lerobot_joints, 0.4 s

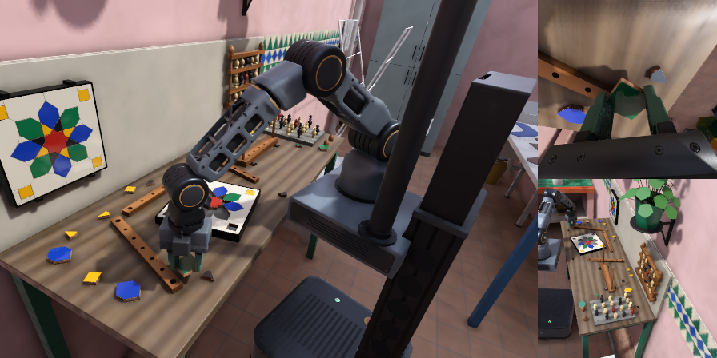R joints -73 49 86 0 45 123, 217 505 55, 0 2 -100, -77 -64 -1, 42. Torso joints 510. Base. Camera -200 799 561, 52 -69 -50, -76 -64 10
{"j1.pos": -72.6, "j2.pos": 48.8, "j3.pos": 85.5, "j4.pos": 0.3, "j5.pos": 44.6, "j6.pos": 122.6, "grip.pos": 44, "t1.pos": 509.9, "forward.pos": 0.0, "left.pos": 0.0, "turn_left.pos": 0.0}

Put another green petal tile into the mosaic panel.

{"j1.pos": -62.2, "j2.pos": 38.7, "j3.pos": 105.0, "j4.pos": -0.1, "j5.pos": 35.7, "j6.pos": 95.1, "grip.pos": 34, "t1.pos": 510.0, "forward.pos": 0.0, "left.pos": 0.0, "turn_left.pos": 0.0}
